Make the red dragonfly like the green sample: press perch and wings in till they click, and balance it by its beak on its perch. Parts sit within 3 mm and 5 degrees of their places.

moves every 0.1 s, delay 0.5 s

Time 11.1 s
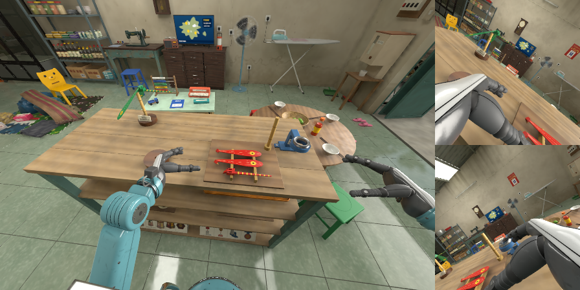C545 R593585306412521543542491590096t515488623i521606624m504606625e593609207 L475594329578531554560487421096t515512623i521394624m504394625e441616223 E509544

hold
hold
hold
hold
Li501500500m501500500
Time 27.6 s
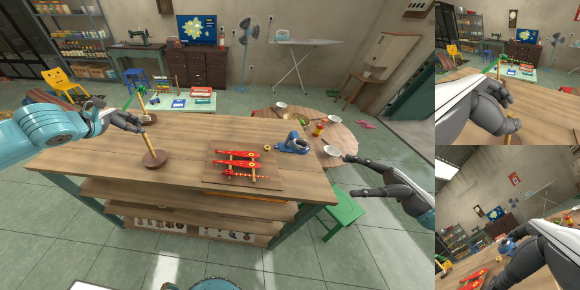C545 R593585306412521543542491590096t515488623i521606624m504606625e592609207 L434574350559571538555499416031t515476624i524430625m507430625e368554260 E509544

hold
hold
hold
L499504500
L499508500
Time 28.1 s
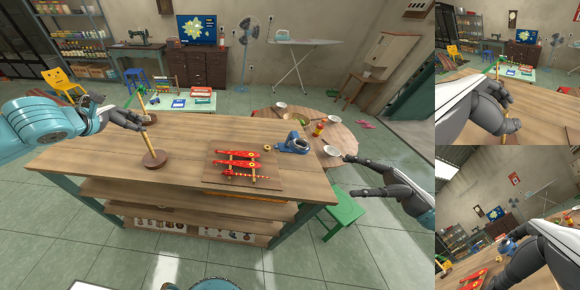C545 R593585306412521543542491590096t515488623i521606624m504606625e592609207 L438572346559571538554499416031t515476624i524430625m507430625e369554260 E509544

L499509500
L500507500
L500507500
L500509500
L500512500m499499501
L500514500
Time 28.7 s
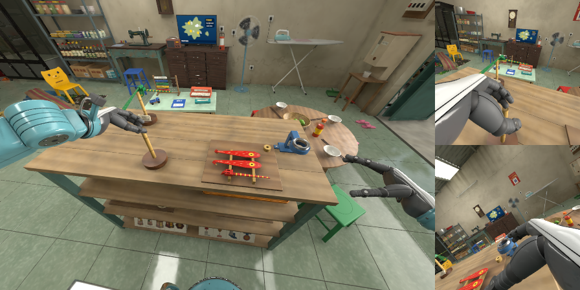C545 R593585306412521543542491590096t515488623i521606624m504606625e592609207 L438574346559571538554499416031t515476624i524430625m507430625e369554260 E509544

L500515499m498497503
L500515499m498496503
Lm498496504
Lm498495504
Lm497495505
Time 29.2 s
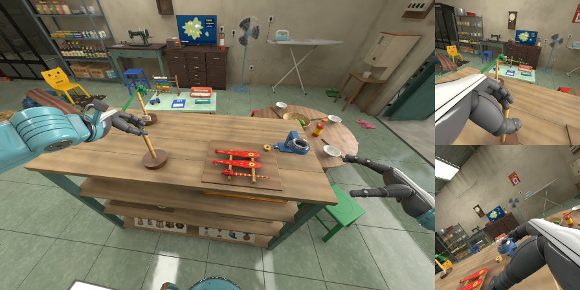C545 R593585306412521543542491590096t515488623i521606624m504606625e592609207 L438576347559570539554501416030t515476624i524430625m508432623e368555259 E509544

Lm497494505
hold
L500516500m497493505
Lm496492505
L500514499
L500510499
L500506500m496493504
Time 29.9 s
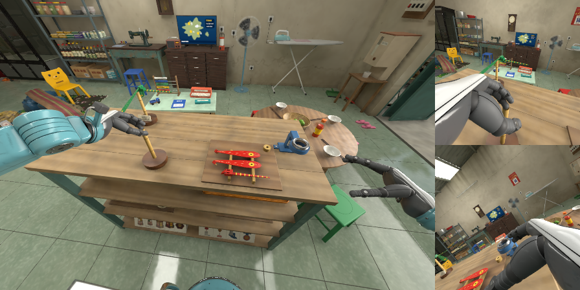C545 R593585306412521543542491590096t515488623i521606624m504606625e592609207 L437576347559570540554503416030t515476624i524430625m507432624e368554259 E509544

L500502500
L500499500
L500497501m498494501
L496493499m499495500
L492488496m501499499e494478490
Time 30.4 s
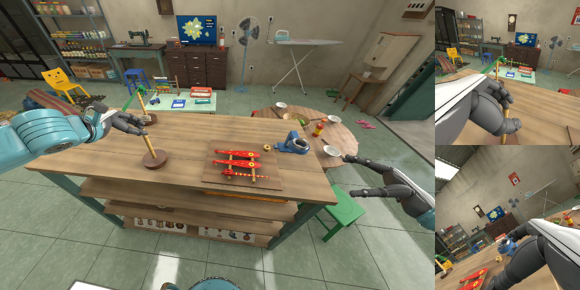C545 R593585306412521543542491590096t515488623i521606624m504606625e592609207 L437575347559570540554502416031t515476624i524430625m506430626e368554259 E509544

L490484493m503504498
L491483497m503505498e497494492
L494483503m502504498
L497484506
L499488506
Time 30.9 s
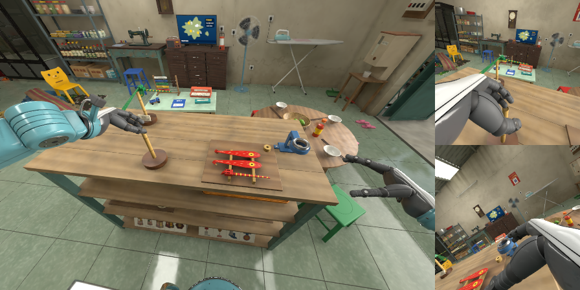C545 R593585306412521543542491590096t515488623i521606624m504606625e592608206 L437572346559571538555500416034t515476624i524430625m503424628e367549258 E509544

L500493504
hold
hold
hold
Li500499500m500501500
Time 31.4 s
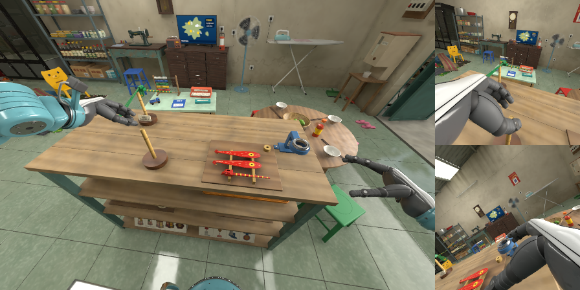C545 R593586306412521543542491590096t515488623i521606624m504606625e592609207 L433564346559571538554499416032t515476624i524430625m506429625e367542257 E509544

Lt500506501i500492502m499507497
Lt500518502i497480502m499519482
Lt500528500i495474500m499526462
Lt500528498i493476498m500519459
Lt500520497i494483497m501505473
Lm501501488
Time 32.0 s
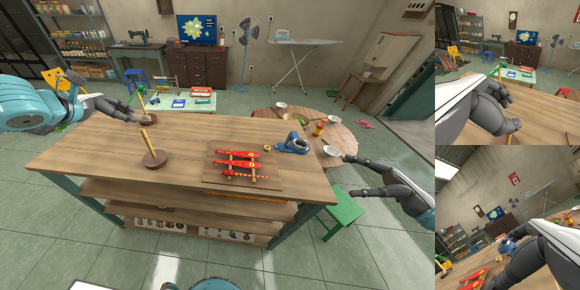C545 R593586306412521543542491590096t515488623i521606624m504606625e592609207 L433563347559571538554499416033t515477625i524428626m506432625e367540257 E509544

Lm501500494
Lm500501495
Lm500500497
Ri498500500m500487500
Ri496500500m500461491
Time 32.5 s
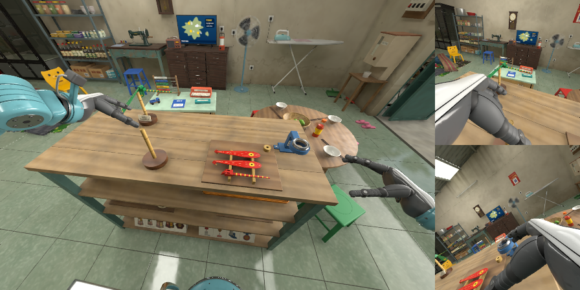C545 R593586306412521543542491590096t515488623i521606624m504606625e592609207 L433563347559571538554499416070t515511623i516395624m506456579e367541257 E509544

Ri495500500m501444468
Rm502454454
Ri498500500m502477460
hold
hold
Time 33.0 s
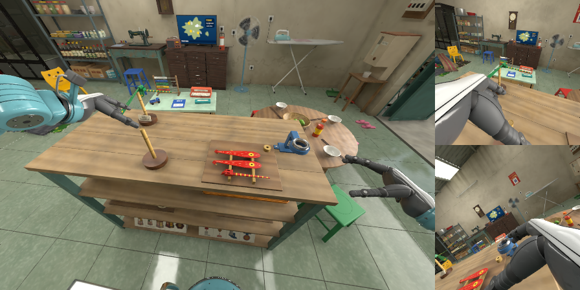C545 R593586306412521543542491590095t515488623i519606624m504590624e592609207 L433563347559571538554499416071t515512623i515395624m506457574e367541257 E509544

hold
Rm500500499
hold
R499500501
R495500504499499500500
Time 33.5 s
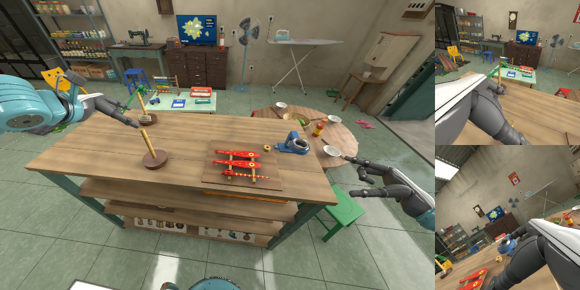C545 R593586306412521543542491590072t515488623i516605624m506544575e592609207 L433563347559571538554499416071t515512623i515395624m506457574e367541257 E509544

R489499510499498500500
R481499517498496499500
R473499522497495498500e511497516
R466499525496494497500e515495518
R461500526496494497500e515493521
R456501526496493496500e515491524
R453503523496493494500e515489525
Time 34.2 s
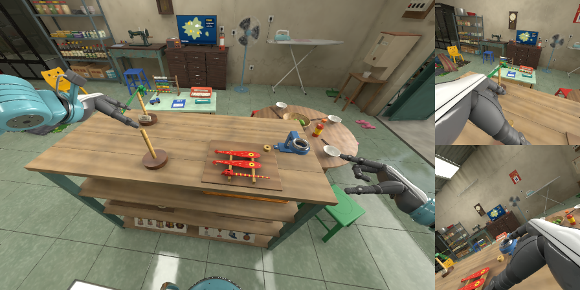C545 R588585310411522540539492592072t515488623i516605624m506544574e593609210 L433563347559571538554499416071t515512623i515395624m506457574e367540257 E509544

R453506520496494493500e516487524
R454508515496494492500e516486523
R457511510497495492500e515485522
R462513506497495491500e514484519
R467515502498496492500e513484517
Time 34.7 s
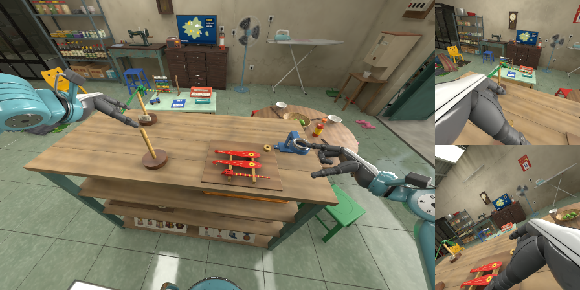C545 R567586323409531526527497596072t515488623i516605624m506544574e601604221 L433562347559571538554499416071t515512623i515395624m506457574e367541257 E509544

R473515500498496493500e512485514
R479515498499497494500e510487511
R485513498499498494500e508489508
R490510497499498496500e506491506
R494506498499499498500e504494503
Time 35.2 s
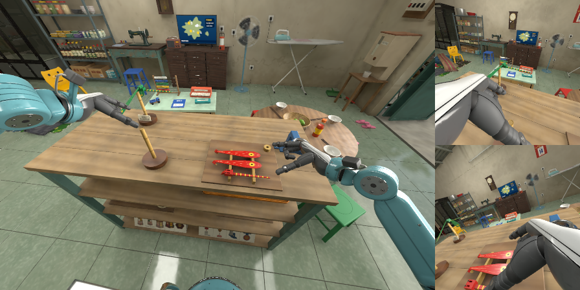C545 R546592328412545516517499599072t515488623i516605624m506544574e609597232 L433563347559571538554499416071t515512623i515395624m506457574e367540257 E509544

R498503499e503497501
R499501499500500499500
hold
hold
hold
